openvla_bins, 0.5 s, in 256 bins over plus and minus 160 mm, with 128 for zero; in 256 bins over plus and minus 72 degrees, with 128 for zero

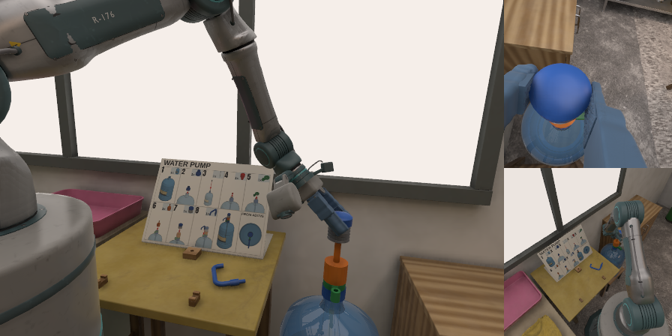R 210 142 708, 63 76 -14, -42 18 -89, 58. Base. Camera 465, 3 -98 -21

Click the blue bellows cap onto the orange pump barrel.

128 138 130 128 128 128 138 128 128 128
